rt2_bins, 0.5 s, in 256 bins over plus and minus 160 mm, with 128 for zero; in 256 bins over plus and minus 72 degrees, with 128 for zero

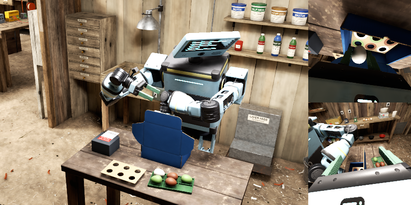R 441 -82 390, -9 94 -32, 99 12 7, 110. L 332 -85 113, 50 0 -87, 0 100 -1, 41. Base. Camera 1866 527 1032, -84 -36 -40, -41 91 4

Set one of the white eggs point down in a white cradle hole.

0 128 128 128 128 128 128 0 128 126 126 129 127 128 166 128 128 128
